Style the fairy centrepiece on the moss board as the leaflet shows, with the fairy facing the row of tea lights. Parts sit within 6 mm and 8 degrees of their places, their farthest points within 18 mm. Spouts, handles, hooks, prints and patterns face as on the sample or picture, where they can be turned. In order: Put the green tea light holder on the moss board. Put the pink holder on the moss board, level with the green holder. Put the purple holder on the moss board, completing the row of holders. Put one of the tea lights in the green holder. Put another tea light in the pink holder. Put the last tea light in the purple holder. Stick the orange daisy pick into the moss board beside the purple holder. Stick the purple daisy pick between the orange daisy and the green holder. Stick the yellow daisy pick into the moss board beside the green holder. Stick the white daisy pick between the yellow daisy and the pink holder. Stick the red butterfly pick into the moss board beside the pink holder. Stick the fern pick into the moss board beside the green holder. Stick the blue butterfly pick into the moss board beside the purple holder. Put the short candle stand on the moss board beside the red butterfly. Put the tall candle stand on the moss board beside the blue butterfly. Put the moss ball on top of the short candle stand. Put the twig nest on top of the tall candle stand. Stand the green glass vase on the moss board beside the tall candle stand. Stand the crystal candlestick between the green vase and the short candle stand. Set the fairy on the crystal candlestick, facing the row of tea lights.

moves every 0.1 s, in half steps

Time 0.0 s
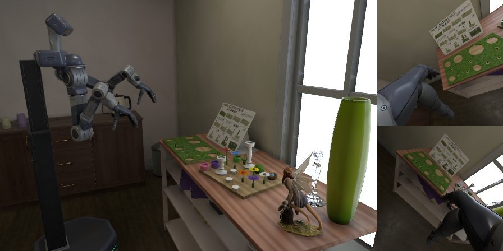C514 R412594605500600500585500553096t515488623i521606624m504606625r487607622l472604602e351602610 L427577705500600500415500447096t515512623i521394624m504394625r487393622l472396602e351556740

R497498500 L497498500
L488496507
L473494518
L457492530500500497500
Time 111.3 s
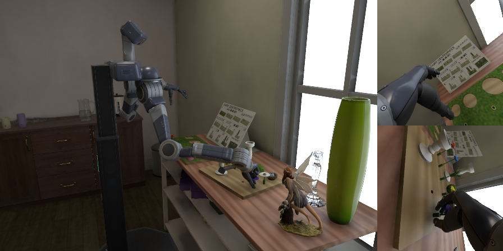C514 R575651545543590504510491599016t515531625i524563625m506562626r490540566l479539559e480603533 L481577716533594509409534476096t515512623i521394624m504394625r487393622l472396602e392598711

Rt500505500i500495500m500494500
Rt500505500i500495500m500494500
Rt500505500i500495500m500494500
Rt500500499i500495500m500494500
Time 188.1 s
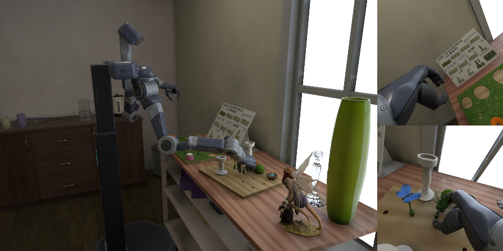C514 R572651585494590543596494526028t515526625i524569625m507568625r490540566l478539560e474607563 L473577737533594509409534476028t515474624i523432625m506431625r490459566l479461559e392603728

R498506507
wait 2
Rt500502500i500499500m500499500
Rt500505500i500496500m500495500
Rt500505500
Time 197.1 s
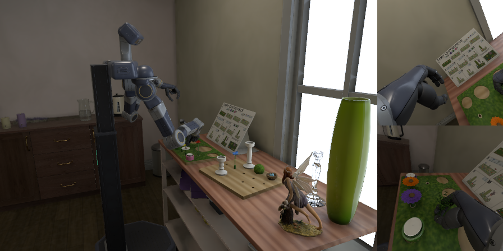C514 R495650696460590516526494597002t515538625i524553625m506556625r490543556l478541551e480609591 L473577737533594509409534476028t515474624i523432625m506431625r490459566l479461559e392603728

R499512498
R499508498
R499498498
hold
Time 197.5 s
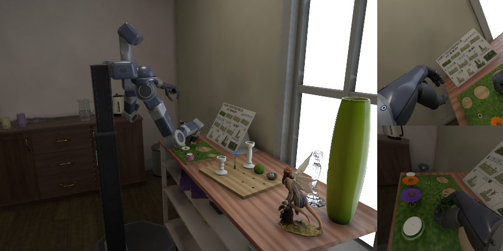C514 R495651696460590516526494597002t515538625i524553625m506556625r490543556l478541551e480609592 L473577737533594509409534476028t515474624i523432625m506431625r490459566l479461559e392603728

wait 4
Rt500512496i499496499m500493497
Rt500503499i500499499m500498499
Rt500499500i500501500m500501500
Rt500498500i500503500m500503500
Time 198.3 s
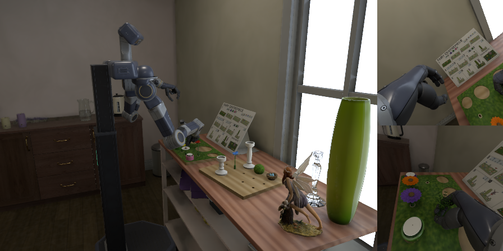C514 R495651696460590516526494597004t515536625i524554625m506557625r490543556l478541551e480609592 L473577737533594509409534476028t515474624i523432625m506431625r490459566l479461559e392603728

R498500497t500497500i500504500m500504500
Rt500495500i500506500m500506500r500499501l500500501
Rt500489499i500512500m500513500r500498504l500500503
Rt500491499r500499503l500499503
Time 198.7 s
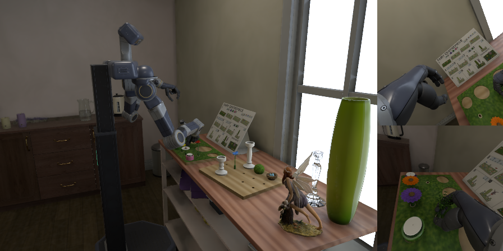C514 R495651696460590516526494597017t515531625i524561625m506564625r490542557l478541552e480609591 L473577737533594509409534476028t515474624i523432625m506431625r490459566l479461559e392603728

Rm500506500r500498506l501498506
Rm500499500r500500504l500499503
R502496496r500500504l500500503
R510486493r500500502l500500502
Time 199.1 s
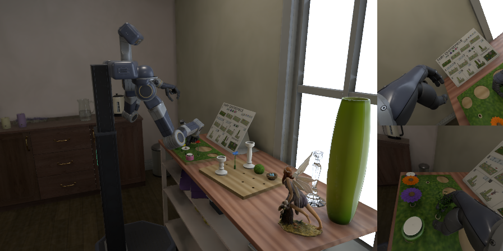C514 R495651696460590516525494597029t515525624i524568625m506569625r490541563l478540557e480609591 L473577737533594509409534476028t515474624i523432625m506431625r490459566l479461559e392603728

R520476490r500500502
R530466487r500500502
R540452483r500500502l501500501
R547432480
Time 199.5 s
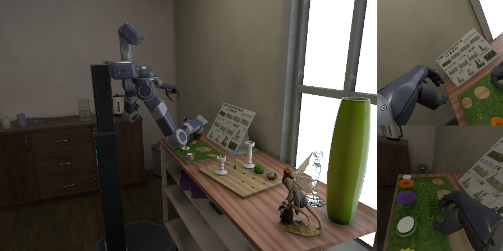C514 R502644694460590516526494596029t515525624i524568625m506568625r490541565l478540558e483608591 L473577737533594509409534476028t515474624i523432625m506431625r490459566l479461559e392603728

R546420471r500499501
R528422457500504500500l500499501
R509434438498508501500
R501458414500510503500e471516452
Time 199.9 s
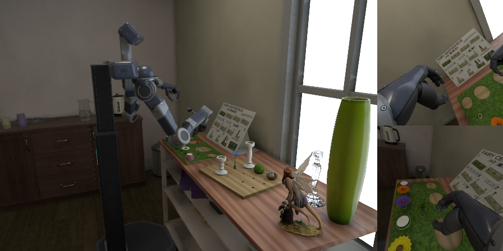C514 R508627685460590517529494596029t515525624i524568625m506568625r490540566l479539560e485606587 L473577737533594509409534476028t515474624i523432625m506431625r490459566l479461559e392603728

R500478397500512503500
R500488393500512503500
R501490394500514503500
R504490395500514503500
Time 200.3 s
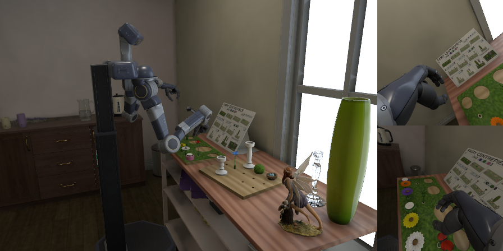C514 R509623662461589522539494592029t515525624i524568625m506568625r490540566l479539560e471612577 L473577737533594509409534476028t515474624i523432625m506431625r490459566l479461559e392603728

R506490395500514503500
R511490394498514504500
R518488397498512504500
R529488398500512503500
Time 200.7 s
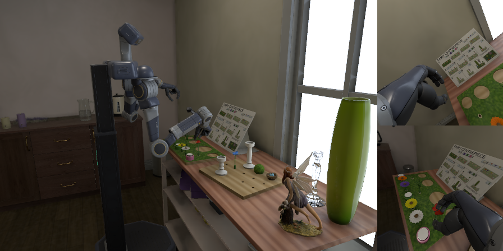C514 R512621640462589526549496587029t515525624i524568625m506568625r490540566l479539560e460615575 L473577737533594509409534476028t515474624i523432625m506431625r490459566l479461559e392603728

R540488403500514503500e506492475
R550488407500514503500e521486464
R558488414500514503500e534482462
R566488421500514503500
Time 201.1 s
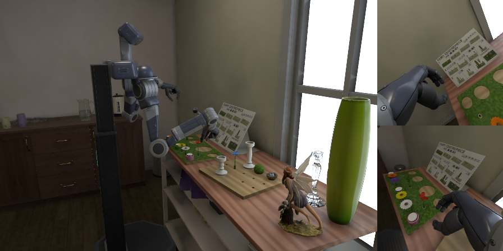C514 R523618620463588530558496581029t515525624i524568625m506568625r490540566l479539560e463613569 L473577737533594509409534476028t515474624i523432625m506431625r490459566l479461559e392603727

R574486429500514503500
R580486437500514503500
R584488442500516503500
R585490446501516502500
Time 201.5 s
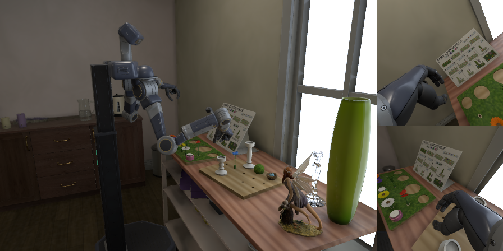C514 R541615605464587534567498574029t515525624i524568625m506568625r490540566l479539560e475606561 L473577737533594509409534476028t515474624i523432625m506431625r490459566l479461559e392603728

R587492450501516502500
R588496451498514501500
R587506452498514501500
R584524455500514500500e548456487
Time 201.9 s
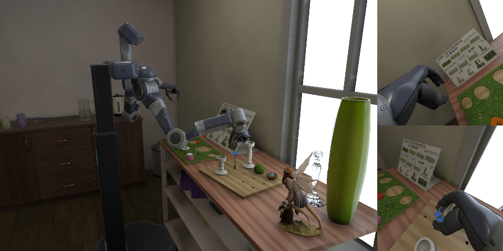C514 R561615595467586538575499566029t515525624i524568625m506568625r490540566l479539560e487596557 L473577737533594509409534476028t515474624i523432625m506431625r490459566l479461559e392603728

R570546460500514500500
R539574476498512501500
R512590496
R493586510499504498500
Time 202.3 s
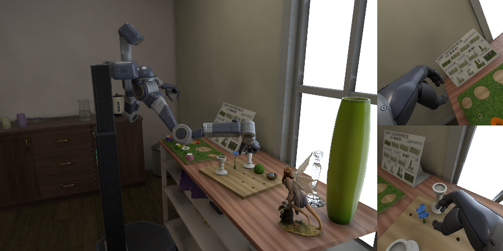C514 R571630589468585541580500561029t515525624i524568625m506568625r490540566l479539560e492593558 L473577737533594509409534476028t515474624i523432625m506431625r490459566l479461559e392603728

R485570516
R483550518
R485530516
R491516512
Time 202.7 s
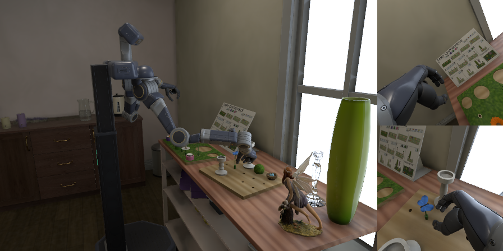C514 R569641593469586541580500560029t515525624i524568625m506568625r490540566l479539560e489598561 L473577737533594509409534476028t515474624i523432625m506431625r490459566l479461559e392603728

R495508506
R494502502
R496500501
hold
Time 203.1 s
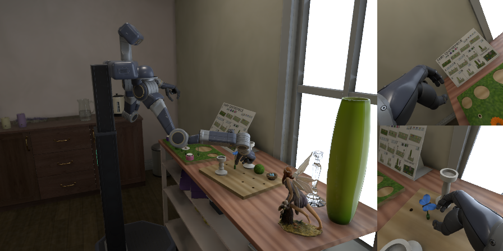C514 R568643594470586541580500560029t515525624i524568625m506568625r490540566l479539560e488598561 L473577737533594509409534476028t515474624i523432625m506431625r490459566l479461559e392603728

hold
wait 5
R493506508500492500500
R488514514500486500500
R486518518500488500500
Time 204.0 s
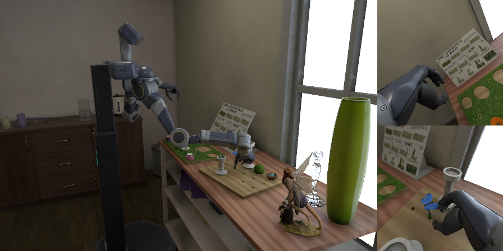C514 R567645595467586539577500564029t515525624i524568625m506568625r490540566l479539560e489598562 L473577737533594509409534476028t515474624i523432625m506431625r490459566l479461559e392603728

R484520519500490500500
R484522519
R483520518500498500500
R485516514
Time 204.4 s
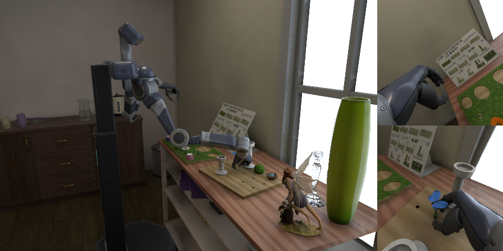C514 R564649599465586538574500567029t515525624i524568625m506568625r490540566l479539560e488600564 L473577737533594509409534476028t515474624i523432625m506431625r490459566l479461559e392603728

R492510509
hold
R498500501
hold
hold
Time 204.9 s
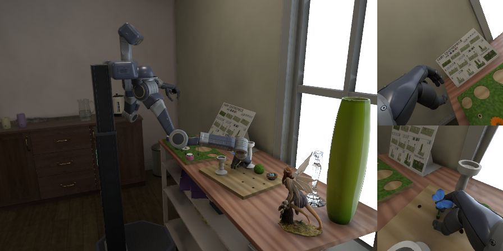C514 R563651601465586538574500567029t515525624i524568625m506568625r490540566l479539560e487600565 L473577737533594509409534476028t515474624i523432625m506431625r490459566l479461559e392603728

Rt500504500i500496500m500495500
hold
Ri500496500m500495500
Rt500503500i500496500m500495500
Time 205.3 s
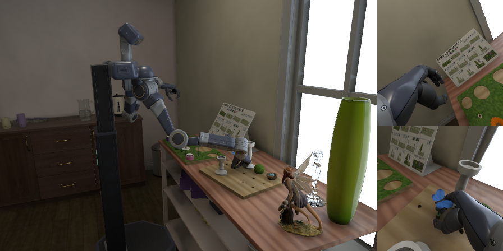C514 R563651601465586538574500567020t515529624i524564625m506563625r490540566l479539560e487600565 L473577737533594509409534476028t515474624i523432625m506431625r490459566l479461559e392603728

Rt500503500i500496500m500495500
Ri500496500m500495500
Rt499503500i500495500m500495500
Rt499503500i500495500m500495500
